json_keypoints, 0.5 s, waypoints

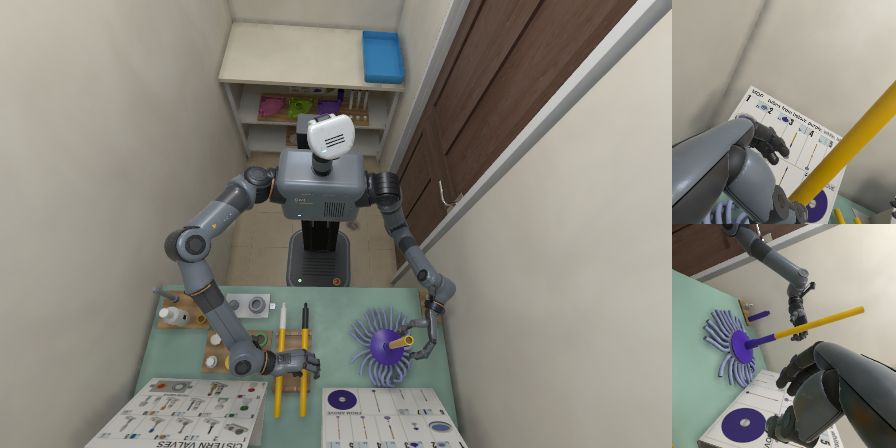R 638 -22 1027, 41 46 -79, -37 87 32, 36, tips 17 20 124, 26 72 125, 6 73 124, -15 73 121. L 554 302 1062, 41 -83 -36, -90 -42 -7, 60, tips 17 -9 124, 27 -85 124, 6 -86 125, -16 -85 121. Base. Camera 616 6 2051, -44 5 -90, -1 100 6
{"right": {"points": [588.4, -77.3, 1121.6, 647.8, -46.5, 1018.2, 627.3, 2.2, 1035.9], "thumb": [16.6, 20.4, 123.9], "index": [25.8, 72.3, 124.9], "middle": [5.6, 72.9, 124.3], "ring": [-14.9, 72.8, 121.0]}, "left": {"points": [503.8, 402.4, 1105.3, 517.3, 285.4, 1059.1, 589.8, 319.1, 1064.5], "thumb": [17.1, -8.7, 123.7], "index": [27.0, -85.0, 124.5], "middle": [5.6, -85.5, 124.9], "ring": [-16.0, -85.3, 120.8]}, "base": [0.0, 0.0, 0.000]}

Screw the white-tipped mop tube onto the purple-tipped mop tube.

{"right": {"points": [587.1, -120.1, 1094.7, 610.3, -129.6, 974.1, 606.6, -74.3, 982.0], "thumb": [16.6, 20.7, 123.9], "index": [25.6, 72.7, 124.2], "ring": [-14.8, 72.8, 120.9]}, "left": {"points": [497.1, 391.8, 1161.6, 524.6, 269.8, 1142.7, 593.2, 311.4, 1144.1], "thumb": [17.0, -8.8, 123.7], "index": [26.8, -84.8, 124.5], "middle": [5.6, -85.6, 124.8], "ring": [-16.4, -86.1, 121.0]}}
